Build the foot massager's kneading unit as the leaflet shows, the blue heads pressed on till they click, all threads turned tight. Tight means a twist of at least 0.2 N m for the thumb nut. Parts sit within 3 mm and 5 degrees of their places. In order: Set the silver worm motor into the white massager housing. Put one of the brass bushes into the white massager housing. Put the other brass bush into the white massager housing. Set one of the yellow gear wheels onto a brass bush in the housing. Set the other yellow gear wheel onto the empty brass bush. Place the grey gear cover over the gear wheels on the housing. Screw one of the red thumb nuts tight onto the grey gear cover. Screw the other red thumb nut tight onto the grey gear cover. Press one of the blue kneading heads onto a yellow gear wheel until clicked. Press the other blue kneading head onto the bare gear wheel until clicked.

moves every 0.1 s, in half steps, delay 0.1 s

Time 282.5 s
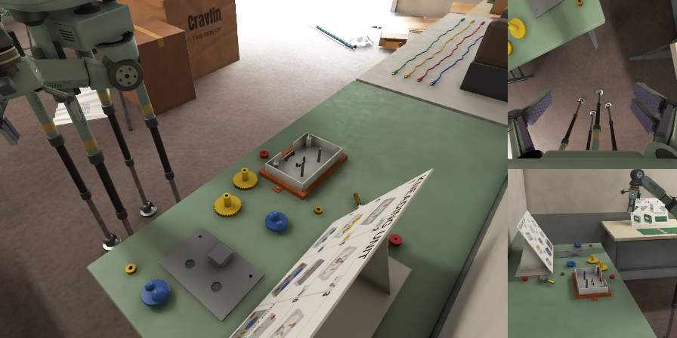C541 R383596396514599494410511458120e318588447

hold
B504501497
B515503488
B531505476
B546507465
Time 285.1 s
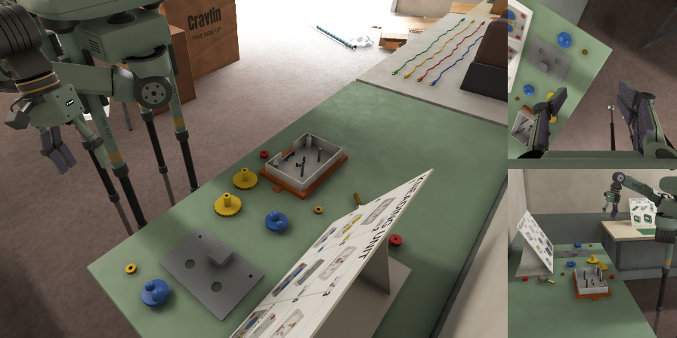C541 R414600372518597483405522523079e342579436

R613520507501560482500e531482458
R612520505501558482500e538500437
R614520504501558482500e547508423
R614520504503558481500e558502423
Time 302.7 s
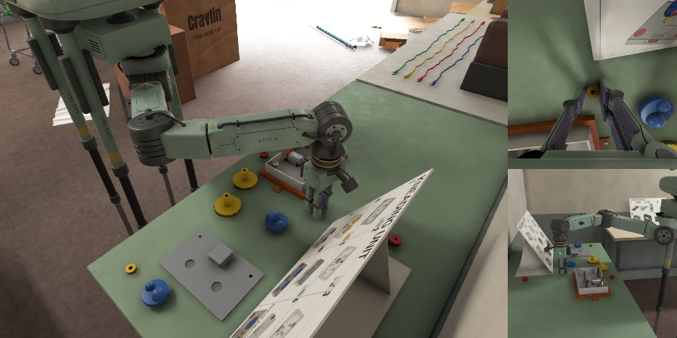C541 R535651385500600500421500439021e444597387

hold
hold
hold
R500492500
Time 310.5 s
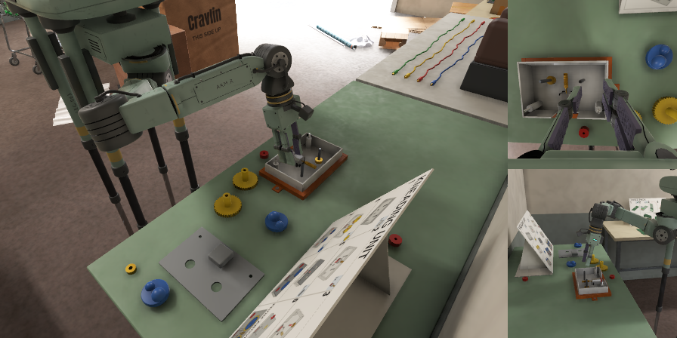C541 R520632415522597487432505427035e425586386

R410502428488522490500e379512507
R411502430491522493500e387514514
R409504431493522497500e394514521
R411504432496522499500e401514525
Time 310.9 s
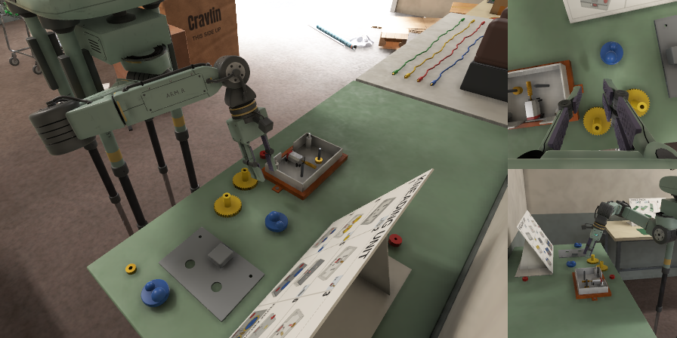C541 R501632400527593475422507438035e399589387

R409506433496522501500e408516530
R406506429498522502500e413514535
R409508431499520504500
R411508432501522506500
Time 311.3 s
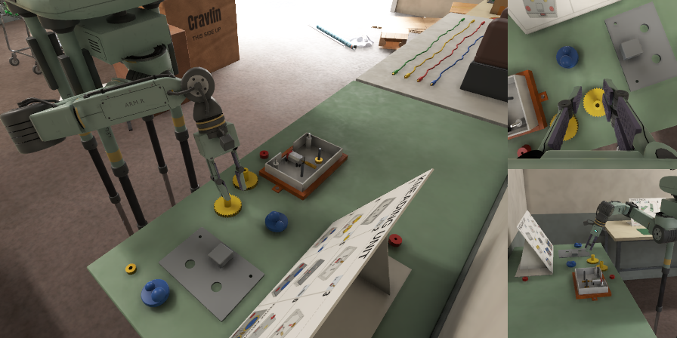C541 R482633386524592469413506451035e379592393

R411508432503522508500
R409508431505522507500e443508536
R407510431509522507500e451508535
R409510433511522506500e459506532
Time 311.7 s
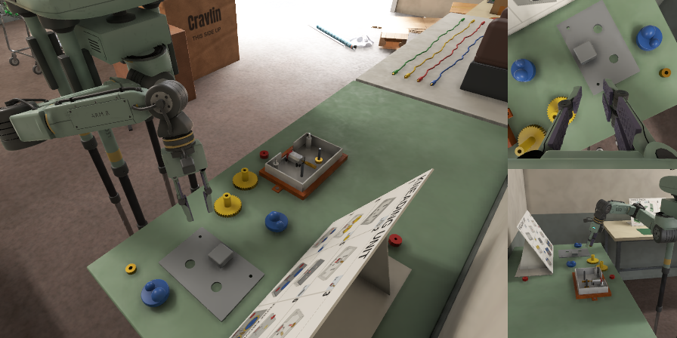C541 R461635370514594468406503467035e366596401

R409512433514522508500e468504526
R409512433516522507500e475504521
R412514436517520507500e484508513
R414516436521520506500e493506505
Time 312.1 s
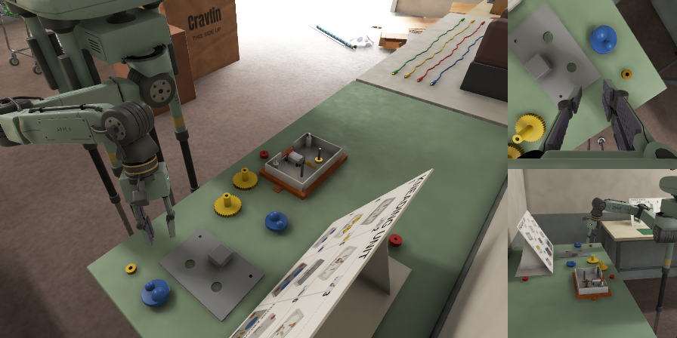C541 R442637356506597477402502482035e358597406

R428522446523518506500e503508495
R446528461525512504500e510504490
R470528481521506504500e512510488
R488522492515504504500e516508485
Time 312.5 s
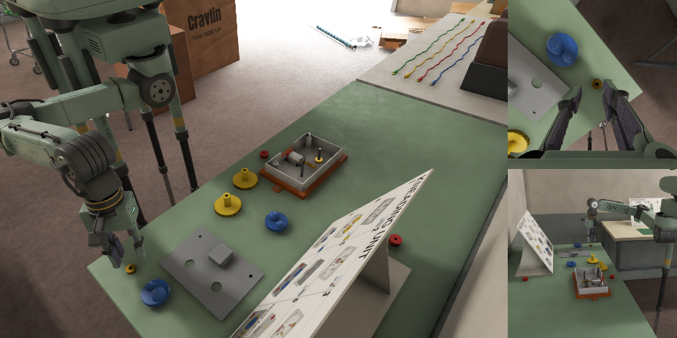C541 R428642346501600494400501492035e358599406

R500512500509502503500e510504490
R500506500
R500500500
hold
hold
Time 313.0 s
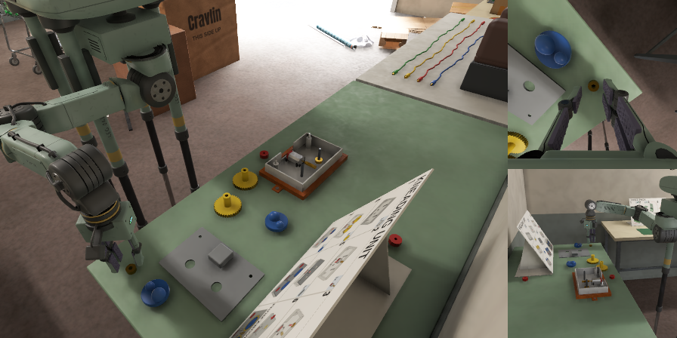C541 R427644346500600500400500494035e360600404

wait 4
R500502500
hold
hold
hold
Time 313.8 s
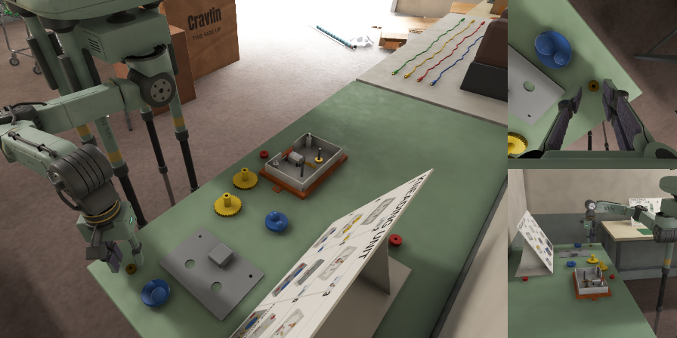C541 R427645346500600500400500494035e360600404

R500524500
R498546500
R498540500
hold
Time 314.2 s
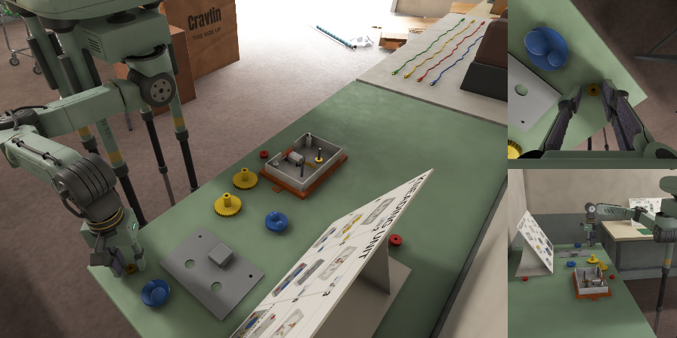C541 R427651346500600500400500494035e360603404

hold
hold
R500500500500500500476
hold
hold
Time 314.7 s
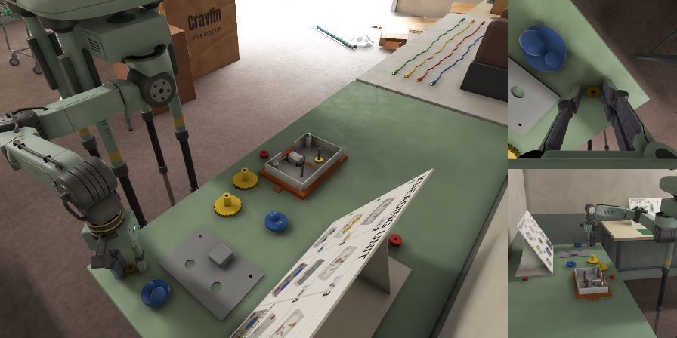C541 R427651346500600500400500494034e360604405

hold
hold
hold
hold
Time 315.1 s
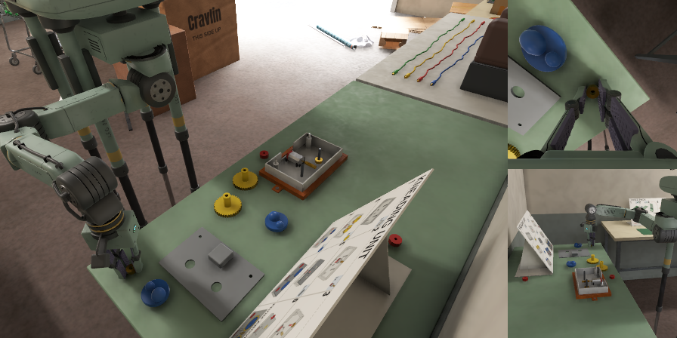C541 R427651346500600500400500494020e360604405

hold
R500496500
R502482500
R507468503498498498500e500478502
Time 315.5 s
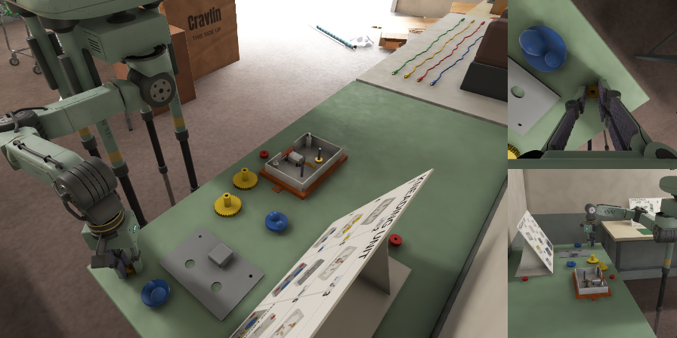C541 R427651346500600500400500494019e360604405

R523456514491492497500
R542452529484488499500
R560462542477482498500
R571474548475478496500e500488502
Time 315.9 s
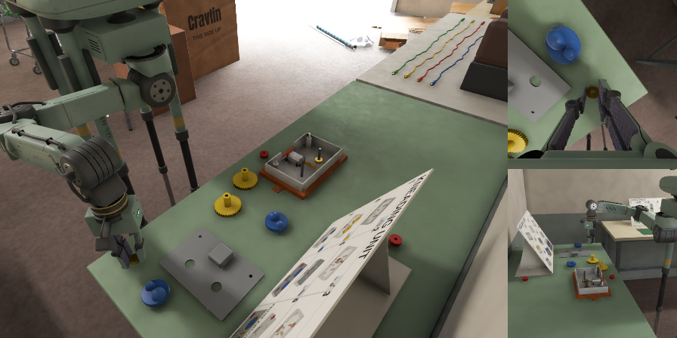C541 R432643349501600493401500489019e359599405

R580482553474476492500e502492500
R585484556474476492500e507492495
R586484560476476492500e516498487
R588484562481474493500e527494479
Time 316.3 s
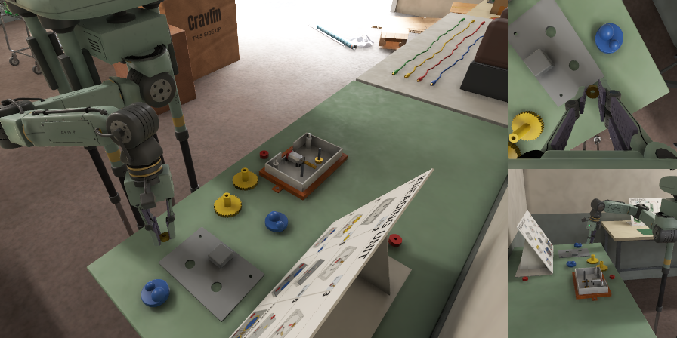C541 R448638360507597475404500473019e360597405

R592484563486472492500e538490473
R592486563491472493500e547488467
R592490563495474495500e557490464
R592490563498474498500e566488460
